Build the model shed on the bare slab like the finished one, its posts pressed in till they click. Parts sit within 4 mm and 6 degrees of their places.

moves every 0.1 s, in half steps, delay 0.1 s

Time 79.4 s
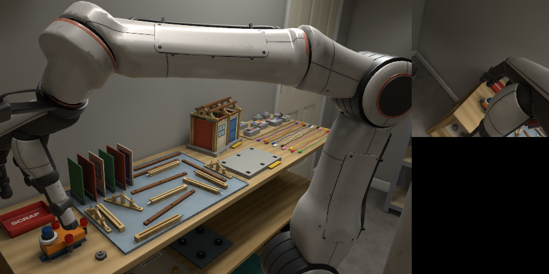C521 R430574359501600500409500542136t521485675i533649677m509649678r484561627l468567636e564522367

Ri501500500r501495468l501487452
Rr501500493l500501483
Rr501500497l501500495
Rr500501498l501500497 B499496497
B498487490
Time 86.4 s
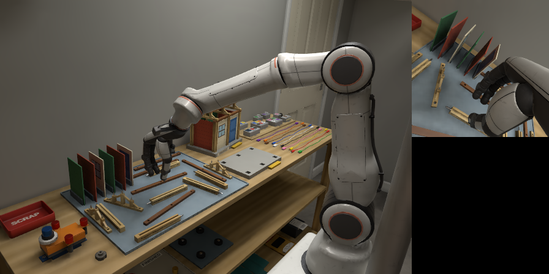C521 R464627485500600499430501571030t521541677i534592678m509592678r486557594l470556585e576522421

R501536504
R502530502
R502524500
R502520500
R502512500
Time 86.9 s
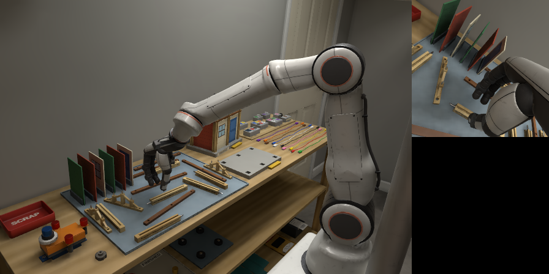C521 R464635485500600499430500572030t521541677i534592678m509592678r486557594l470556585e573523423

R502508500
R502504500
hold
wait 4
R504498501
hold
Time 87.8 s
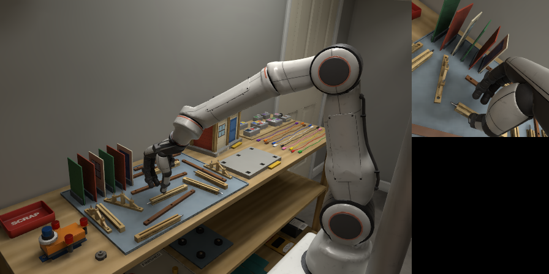C521 R464636485500600500430500572030t521541677i534592678m509592678r486557594l470556585e572523423

R504498499
hold
hold
R497518494500500498500
R494538491
R497544492
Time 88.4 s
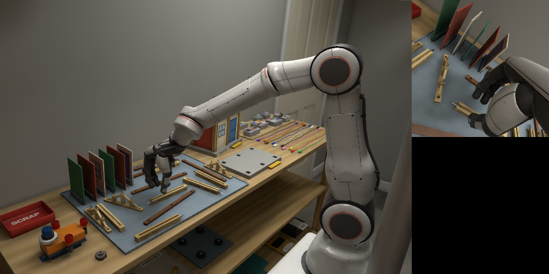C521 R463640484501600499430501572030t521541677i534592678m509592678r486557594l470556585e570524424

R499534496
R502522500
R502512500
R504504501
hold
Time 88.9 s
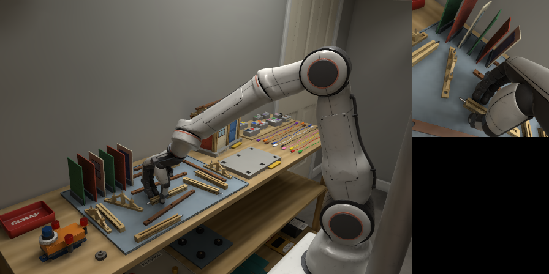C521 R463646484501600499430501572030t521541677i534592678m509592678r486557594l470556585e567525425

hold
hold
Rt500507499i500496500m500496500
hold
Rt500506500i500495500m500496500
Rt500503500i500495500m500496500
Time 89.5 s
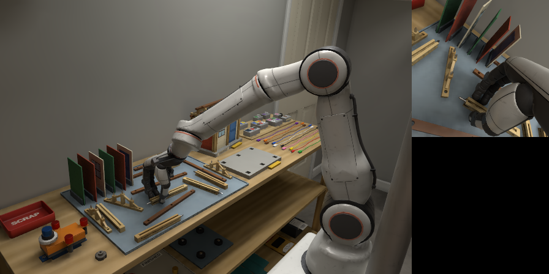C521 R463646484501600499430501572020t521547676i534588678m509589678r486557594l470556585e567525425

Rt500503500i500495500m500496500
Rt500504500i500495500m500495500
Rt500499500i500501500m500495500
Rt501509497i499495498m500497498r500500499l500500498
Rt502520493i498491497m500493496r500500496l500500496
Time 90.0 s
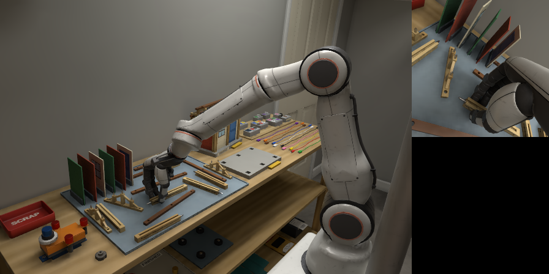C521 R463646484501600500430501572016t521547677i534585678m509584678r486557594l470556585e567525425

Rt503529489i498487495m499490494r500500496l501500496
Rt503526491m499489495r500500496l501501496
Ri497487495m499488494r500500496l501501496
Ri497487496m500488495r500500496
Rr500501496l500501497
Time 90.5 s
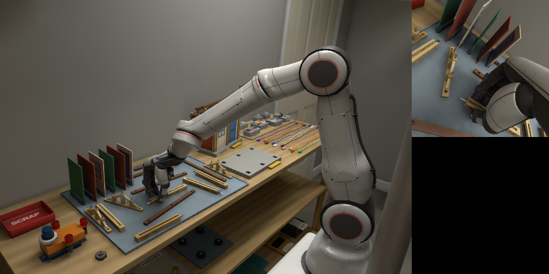C521 R463646484501600499430501572012t521550676i533584678m509584677r486557587l470557578e567525425

Rr500501496l500501497
hold
R502494500r499501496l500501497
R502486500
R502474500
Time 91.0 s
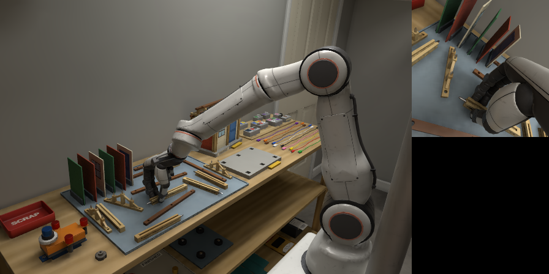C521 R463646484501600499430501572012t521550676i533584678m509584677r486558581l469558574e568525425

R507458503502500500500r500502499l500501499
R517440507
R540430520
R567428536
R589434550
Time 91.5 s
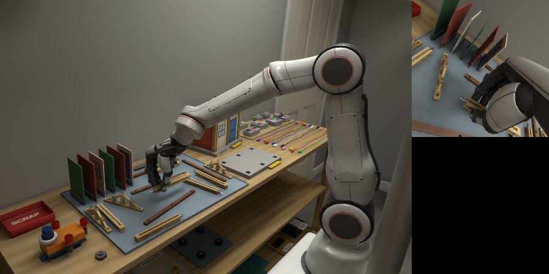C521 R469632487500600501430500572012t521550676i533584678m509584677r486560580l469560572e579522420

R603442558
R608452566
R611458575
R603464574499504504500
R590474567498512514500
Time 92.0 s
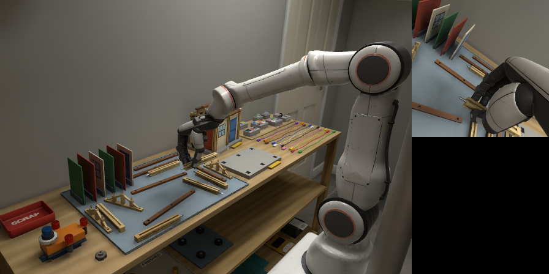C521 R496618504499600500430499572012t521550676i533584678m509584677r486560580l469560572e593521411

R574482557499518520500
R565486552500520522500
R559488549500518524500
R554490546500518526500
R550490545500520526500
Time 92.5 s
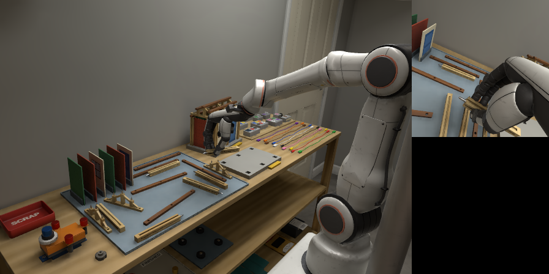C521 R514613518477597501444486582012t521550676i533584678m509584677r486560580l469560572e595521406

R545494541498520525500
R543496542498520527500
R546494545499522531500
R546494547499524533500
R549494551500526536500
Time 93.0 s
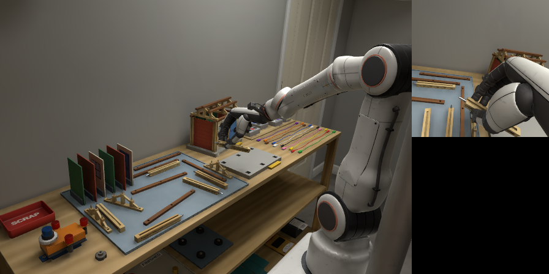C521 R527610532449586508469473591012t521550676i533584678m509584677r486560580l469560572e593521407

R550496557498530541500
R553496564499532547500
R552498571498536551500
R555500576498538553500
R552500581499540555500
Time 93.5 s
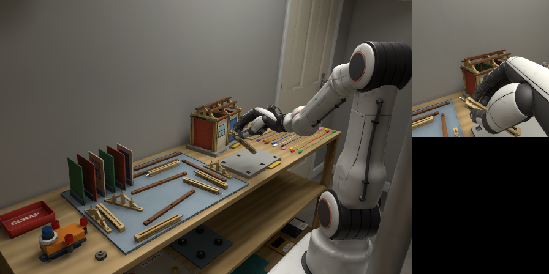C521 R539608548424560525507469595012t521550676i533584678m509584677r486560580l469560572e591521421

R551502587497540557500
R550504593497540557500
R549506600497540557500
R542508599498536551500
R538508599499534545500
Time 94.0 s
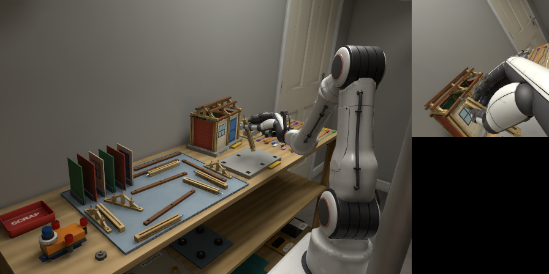C521 R554607575417518553552486585012t521550676i533584678m509584677r486560580l469560572e591527447

R533508592500526535500
R528512587500516522500
R521516566500508510500
R510518539499504504500
R503514516
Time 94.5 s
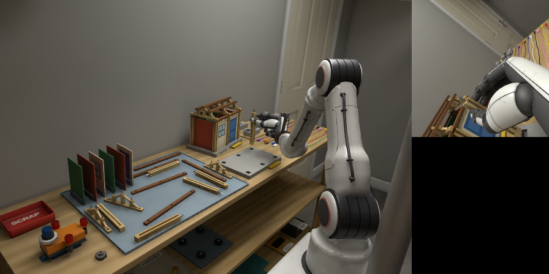C521 R564610598425500566566499575012t521550676i533584678m509584677r486560580l469560572e590537464

R496508503
R496502499
hold
hold
hold
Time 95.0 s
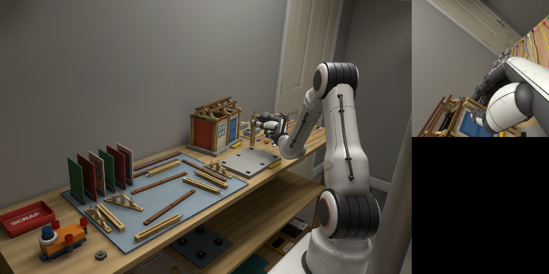C521 R564612599425500566566500575012t521550676i533584678m509584677r486560580l469560572e590538465

hold
hold
R497498496
R497498494
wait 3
R502502498500502502500
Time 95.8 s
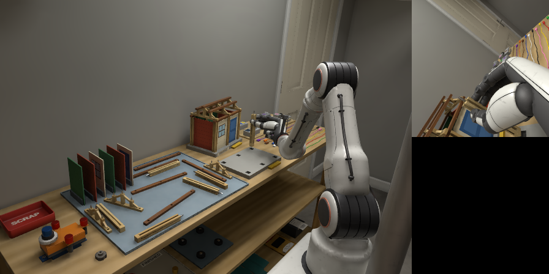C521 R563612599425500567567500575012t521550676i533584678m509584677r486560580l469560572e590537465

R504508497502506502500
R504512497502508502500t503524491i498487495m498487494r499501499
R504512497501506504500
R501508496
R502504498500502502500
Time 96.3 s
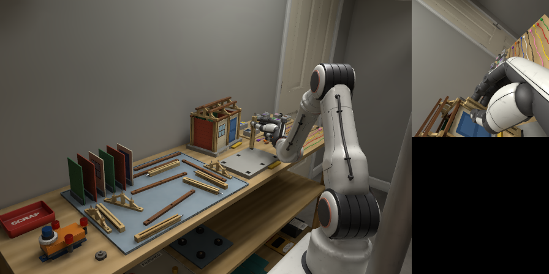C521 R564615599429498570570501572012t521550676i533583678m508584677r485561579l469560572e589539467

R500500498
hold
hold
hold
R502498498502500498500
R502500498
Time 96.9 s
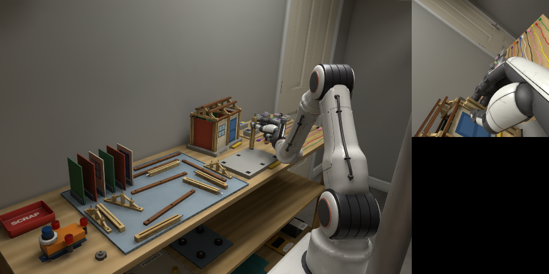C521 R564615599429498570570500571012t521550676i533583678m508584677r485561579l469560572e589539467

R502500498502498498500
hold
hold
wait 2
R498498498
R498500498
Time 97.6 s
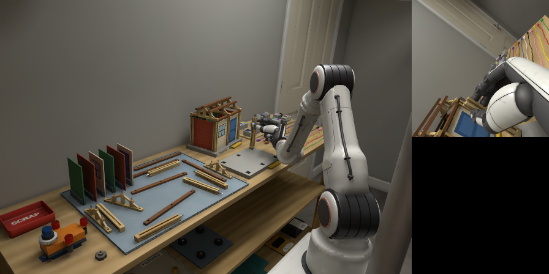C521 R564616599428498570570499572012t521550676i533583678m508584677r485561579l469560572e589539468

R500504498
R502508498
R502508498
R500508498
R499510496
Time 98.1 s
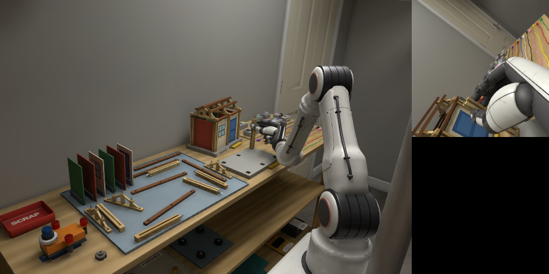C521 R564618599428498570570499572012t521550676i533583678m508584677r485561579l469560572e589541469

R499508496
R500504498
hold
R500498498
hold
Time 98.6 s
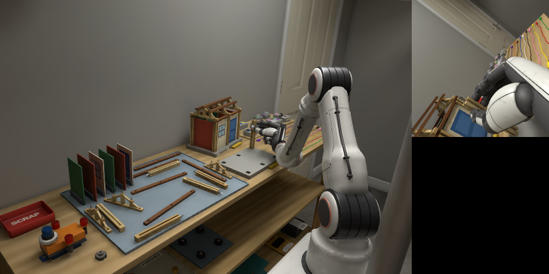C521 R564619599428498570570499572012t521550676i534584678m508584677r485561579l469560572e589541470

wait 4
Rt501519494i498489497m500491496
R499498496t500507498i499496499m500496499
Rt500499500i500501500m500501500
Rt500499500
Rt500499500i500502500m500502500
Rt500498500i500502500m500502500
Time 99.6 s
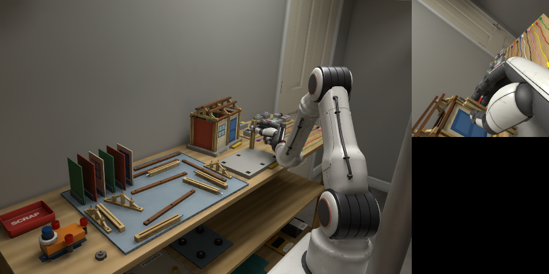C521 R564619599428499570570499572017t521548676i534586678m508586678r485561579l469560572e589541470

Rt500495500i500505500m500505500r500499501l500499501
Rt500494500i500506500m500506500r500500505l501497504
Rr500498505l502496506
Rm501502500r500498509l501499506
Rl501499503
